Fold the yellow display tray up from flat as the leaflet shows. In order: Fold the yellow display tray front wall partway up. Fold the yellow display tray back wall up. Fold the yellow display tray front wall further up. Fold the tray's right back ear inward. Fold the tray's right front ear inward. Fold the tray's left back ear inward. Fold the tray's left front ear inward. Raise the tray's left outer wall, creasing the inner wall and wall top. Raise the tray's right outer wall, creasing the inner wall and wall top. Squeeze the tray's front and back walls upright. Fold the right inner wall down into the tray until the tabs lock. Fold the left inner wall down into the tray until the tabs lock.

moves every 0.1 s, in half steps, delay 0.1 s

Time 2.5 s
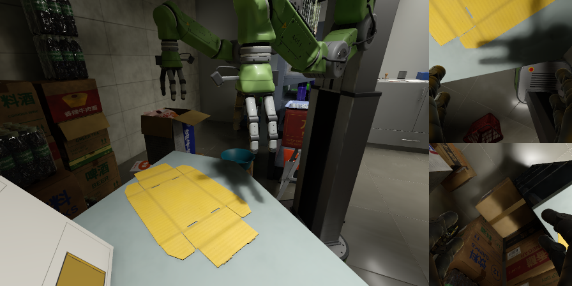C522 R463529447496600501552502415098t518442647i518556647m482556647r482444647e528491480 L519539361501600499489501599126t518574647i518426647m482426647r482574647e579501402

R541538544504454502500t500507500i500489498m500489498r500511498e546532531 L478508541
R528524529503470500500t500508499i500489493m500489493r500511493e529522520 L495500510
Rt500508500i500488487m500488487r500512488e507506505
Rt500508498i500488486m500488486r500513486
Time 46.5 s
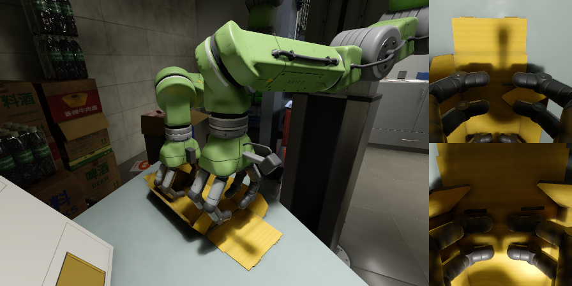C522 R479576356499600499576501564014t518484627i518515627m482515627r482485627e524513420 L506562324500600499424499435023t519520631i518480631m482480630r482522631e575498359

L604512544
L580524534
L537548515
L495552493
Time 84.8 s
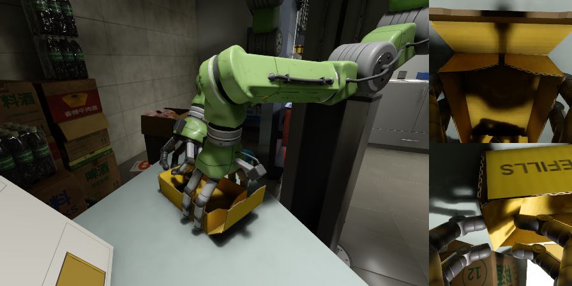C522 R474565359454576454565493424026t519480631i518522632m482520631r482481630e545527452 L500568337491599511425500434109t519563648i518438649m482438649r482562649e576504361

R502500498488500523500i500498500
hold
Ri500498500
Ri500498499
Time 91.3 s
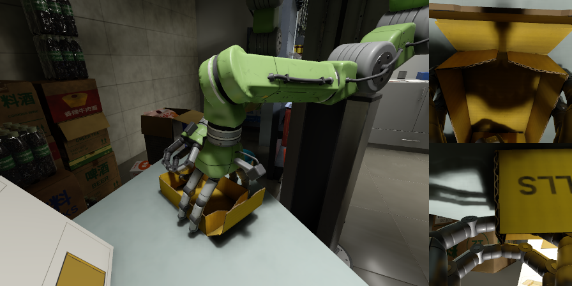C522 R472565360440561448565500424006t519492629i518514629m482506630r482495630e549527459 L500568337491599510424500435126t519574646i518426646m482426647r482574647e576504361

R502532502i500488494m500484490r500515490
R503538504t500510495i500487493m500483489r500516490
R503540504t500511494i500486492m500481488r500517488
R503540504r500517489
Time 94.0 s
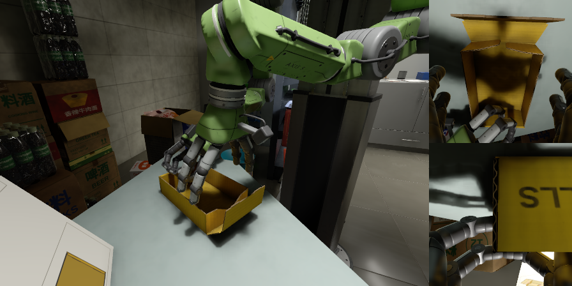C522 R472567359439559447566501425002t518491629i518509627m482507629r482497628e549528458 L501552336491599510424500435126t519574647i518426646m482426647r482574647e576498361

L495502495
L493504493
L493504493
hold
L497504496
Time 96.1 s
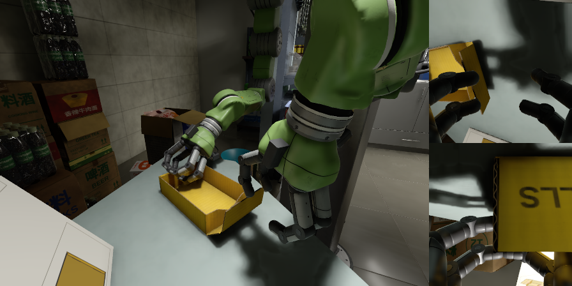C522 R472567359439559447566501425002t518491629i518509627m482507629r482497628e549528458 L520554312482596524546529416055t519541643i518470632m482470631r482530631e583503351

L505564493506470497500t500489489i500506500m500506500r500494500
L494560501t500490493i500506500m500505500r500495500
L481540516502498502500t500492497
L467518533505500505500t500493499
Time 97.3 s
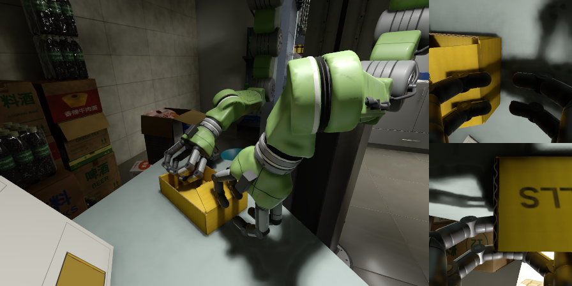C522 R472567359439559447566501425002t518491629i518509627m482507629r482497628e549527458 L508564326471589534557545431022t519520630i518482630m482481630r482519630e584513355

L475502521484494503500
L476506515463488507500i500497502m500498502
L479512508436480518500i500496503
L482512499414476532500i500496503
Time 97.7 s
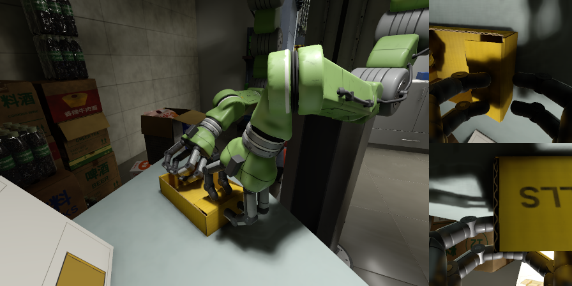C522 R472567359439559447566501425002t518491629i518509627m482507629r482497628e549528458 L504564329466593516559535427023t519520631i518481629m482480631r482520630e586516360

L485510497408478540500
L487504496414486540500
L489502498433494533500
L492502499456498526500i500501500m500501499
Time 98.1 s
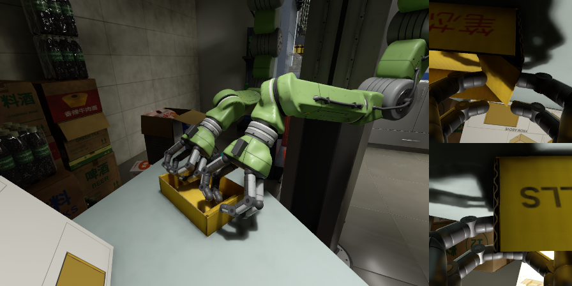C522 R472567359439559447566501425002t518491629i518509627m482507629r482497628e549528458 L501565328445573459564505423026t519520631i518478632m482479631r482520630e606523374

L494504499479500516500
L495504497i500502500
hold
hold
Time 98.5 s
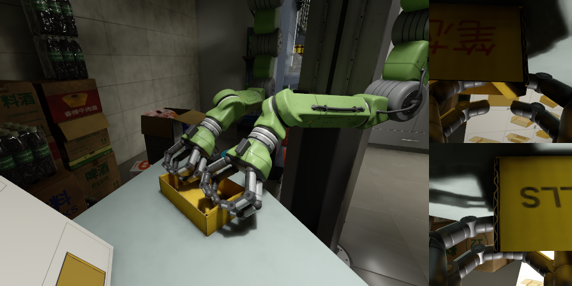C522 R472567359439559447566501425002t518491629i518509627m482507629r482497628e549528458 L500564328439562450564501423026t519520631i518478632m482480630r482520630e612524376

Li500502499
Li500502499
Lt499500500
Li500502499
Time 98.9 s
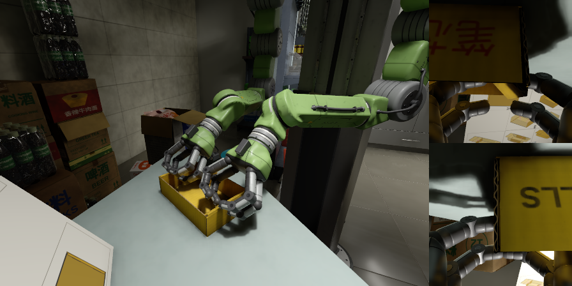C522 R472567359439559447566501425002t518491629i518509627m482507629r482497628e549528458 L500565328439561450564501423025t519520631i518479631m482480630r482520630e612524376

Lm500503500r500497500
L499502496i500501499m500505500r500496500
L501502494t501500500r500496501
L501502492m500505501r500496501
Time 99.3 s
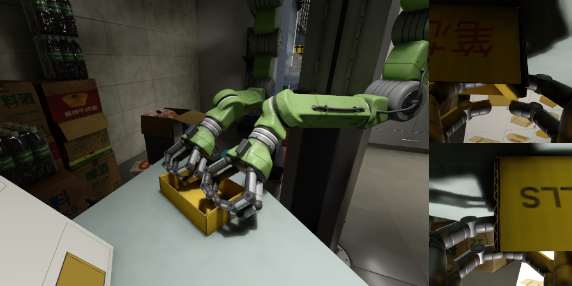C522 R472567359439559447566501425002t518491629i518509627m482507629r482497628e549528458 L500564328439561450564501423025t518520631i518479631m482483630r482517630e613524376

L501504492i500501500m500505500r500495500
Li500501500m500505500r500495500
L499504494m500505500r500495500
L499502494m500505500r500495500
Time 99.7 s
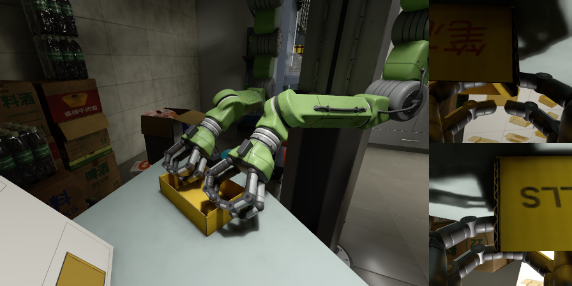C522 R472567359439559447566501425002t518491629i518510627m482507629r482497628e549528458 L501565327439561450564501423026t519520631i518478631m482489631r482512631e613524376

L499502494m500505500r500495500
Lm500505500r500495500
L497504496t500497499i500503498m500501499r500499499
L497504496t500490496i500513494m500510493r500490493
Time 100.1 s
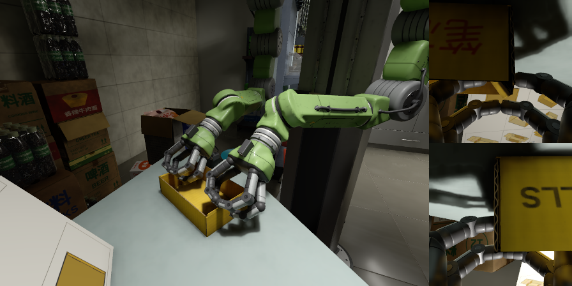C522 R472567359439559447566500425002t518491629i518510627m482507629r482497628e549528458 L501564326439561450564501423026t519520631i518478631m482494631r482507631e613524376

Lt500485492i500522487m500518485r500482485
Lt500484491i500525484m500522482r500478482
Lt500490494i500519488
Lt499488493i500518490m500523483r500476483
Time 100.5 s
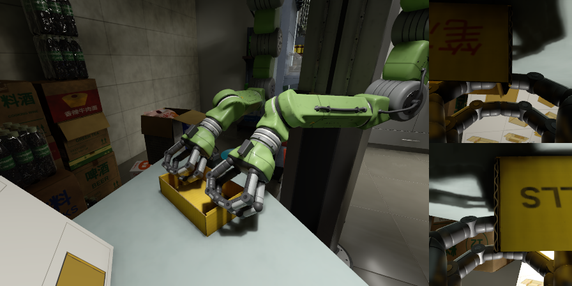C522 R472567359439559447566500425002t518491629i518510627m482507629r482497628e549528458 L501564326439561450564501423007t519511627i518488626m482495628r482506628e613524376

Lt499491496i500513494m500519488r500481488
Lt500495499i500508498m500514493r500486493
Lt500497499i500506498m500513493r500487493
L495504497t500495497i500508495m500515490r500484490
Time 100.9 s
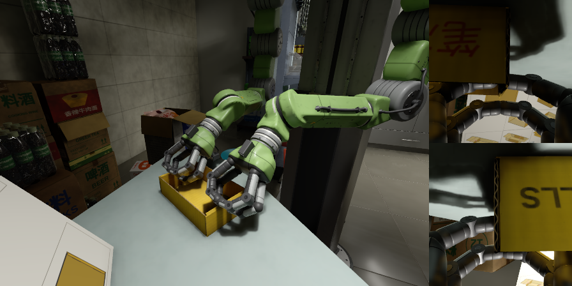C522 R472567359439559447566501425002t518491629i518509627m482507629r482497628e549528458 L501565326439562450564501423004t518509628i518489628m482496630r482506630e613524376

Lt500497498i500505498m500512493r500488493
Lt500495498i500507497m500514493r500486492
hold
Lt500494497i500508496m500515491r500484491
Lt500493496i500510495m500517489r500482489
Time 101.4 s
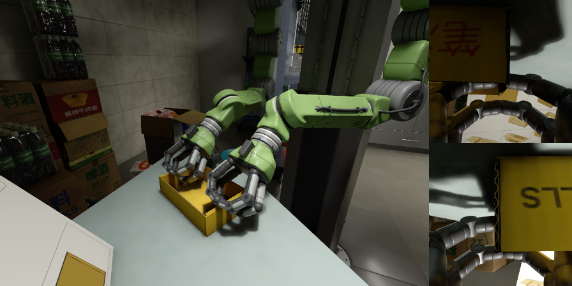C522 R472567359439559447566501425002t518491629i518509627m482507629r482497628e549528458 L501565326439562450564501423004t518509628i518489628m482496631r482506631e613524376

L496506499t500491495i500513493m500520486r500479486
L496510499
L496514499t501490494i500514492m500522485r500478485
L496522499
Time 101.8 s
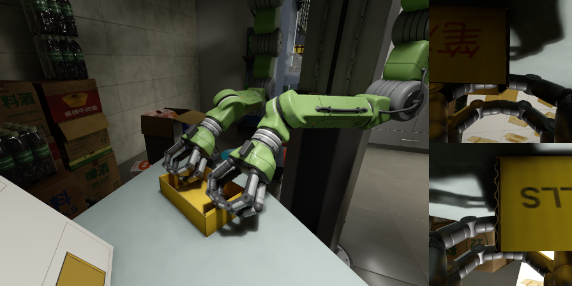C522 R472567359439559447566501425002t518491629i518509627m482507629r482497628e549528458 L501565326439561450564500423003t518509628i518491628m482496631r482506631e613524376

L496528499500500498500i499512494m500521486
L496532499t500491495i499511495m500520486r500479486
L498536498t499491496i500511494
L498540498
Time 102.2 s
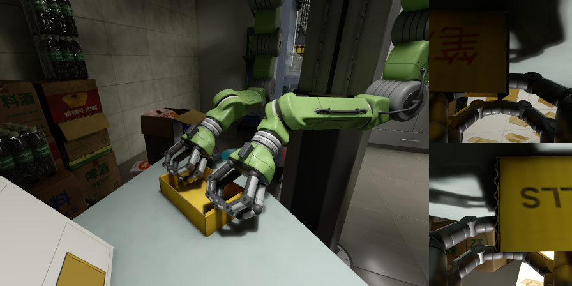C522 R472567359439559447566501425002t518491629i518509627m482507629r482497629e549527458 L501566326439561449563500423002t519509628i518491627m482496631r482506631e613525376

L498544498
L498546498t500491496m500519487r500480487
L500544498i500510495
Lm500519488
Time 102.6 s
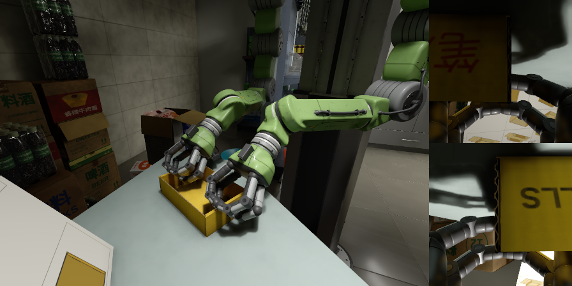C522 R472567359439559447566501425002t518491629i518509627m482507629r482497629e549528458 L501566326438559449563500423002t518510628i518492627m482496631r482506631e613525376

hold
hold
R503524508505504493500t500508496i500493496m500486493r500511493 L500526498t500494497i500507497m500514492r500486492
R506506509505506493500t500502499i500498499m500495498r500504498 L500512498t500498499i500502499m500505498r500495498
R505500507t500499500i500501500m500500501r500500499 L500504498t500501500i500499500m500500501r500500501
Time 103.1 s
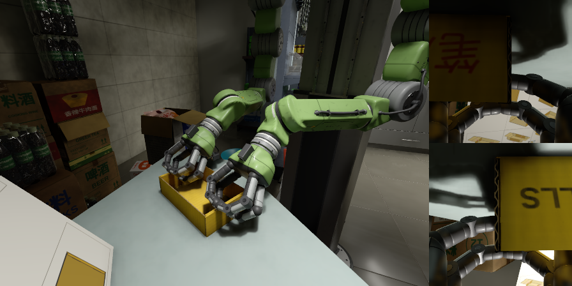C522 R472566359439559448565501424002t518492629i518510628m482507629r482497629e549528458 L501566326438560449563500423002t518510628i518492627m482496631r482506631e613525376

R503496506t500498499m500501500r500499500 L500500500t500502500m500499500r500501500
R503496504t500497499i500501499m500502500r500499500 L500500500t500502500i500498500m500499500r500502500
R502494502t500497500i500502499m500502500r500498500 L500500500t500502500i500497500m500498500r500502500
Rt500494501i500507500m500507500r500492500 L502498500t500507502i500493501m500493500r500508500
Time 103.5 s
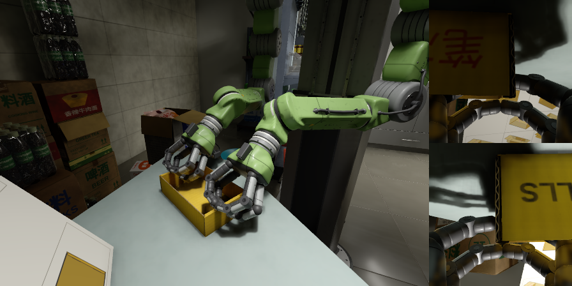C522 R473566360439562450564500423006t518490629i518511628m482509630r482495629e549528459 L500566326439562450564500423006t518512628i518491627m482494631r482507631e613525376

R500496502t500488503i500513502m500513501r500484501 L502496500t500512503i500486503m500484500r500515500
R503486504t500484501i500518502m500517500r500479501 L502484502t500516502i500482503m500480500r500519500
R505470505t500483504i500520510m500519504r500478504 L505470505t500516505i500479509m500478502r500520502
R508448509t500485508i500520516m500519510r500480510 L512448508t500515510i500480515m500480510r500520510
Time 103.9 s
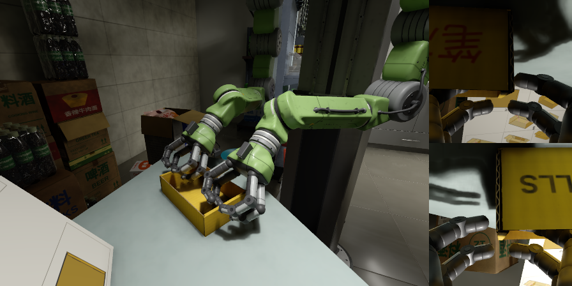C522 R473564361439562450564500423029t518478631i518523629m482520630r482481630e549527459 L501565326439562450564500423030t518524631i518479629m482481631r482520631e613524376

R511432516t500482515i500518515m500520516r500480516 L520432509t500516514i500485514m500480515r500519515
R514418534t500484512i500516508m500515511r500486511 L536418508t500516511i500485509m500486511r500514511
R515414550i500509503m500511506r500489506 L552414507i500489504m500489506r500511506
R515416568i500503501r500494502 L570414503t500504502i500494502
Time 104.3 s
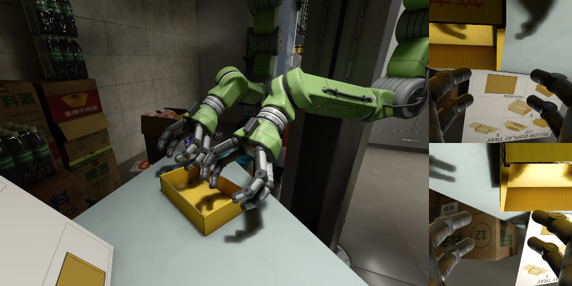C522 R475551364439562450564500423075t518456645i518547646m482544645r482456645e551526462 L505552327439562450564500423073t518545645i518456645m482456645r482544645e617522377

R511422579 L579420498
R505434582t500498499 L581434489t500500499
R497448574 L572448485
R496470545t500499500 L545472490
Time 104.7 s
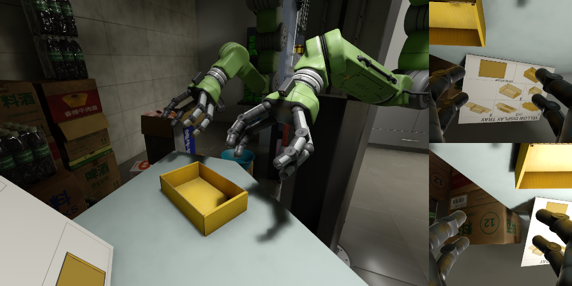C522 R477535379439561449564500423083t518451647i518550647m482549646r482450647e558523469 L520535327439562450563500423083t518549647i518450647m482450646r482550647e628518382

R497490517 L517490495
hold
hold
hold
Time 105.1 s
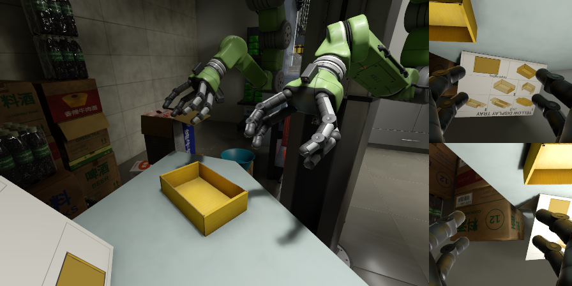C522 R477531385439561450564500423084t518450647i518550647m482549646r482450647e561521471 L526531325439562450564500423084t518550646i518450647m482450646r482550647e631516385

R500500502
L502500502
L505498503
hold
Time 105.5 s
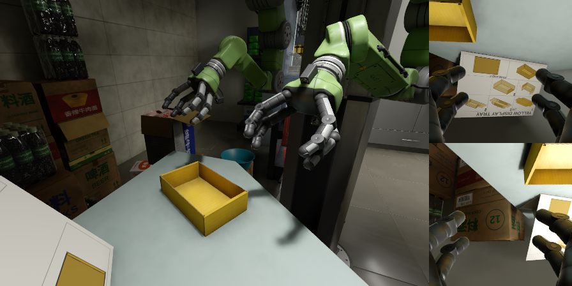C522 R477531385439561450564500423084t518450647i518550647m482549646r482450647e561521471 L525532325439562450564500423084t518550646i518450647m482450646r482550647e631516385

hold
hold
hold
hold
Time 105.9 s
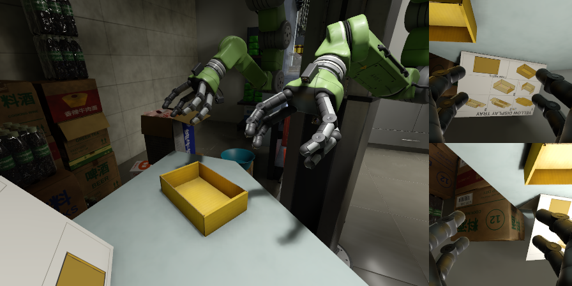C522 R477531385439561450564500423084t518450647i518550647m482549646r482450647e561521471 L526531325439562450564500423084t518550646i518450647m482450646r482550647e632516385

hold
hold
hold
hold
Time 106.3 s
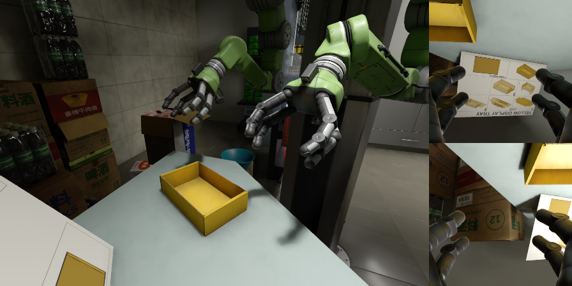C522 R477531385439561450564500423084t518450647i518550647m482549646r482450647e561521471 L526531325439562450564500423084t518550646i518450647m482450646r482550647e632516385

done
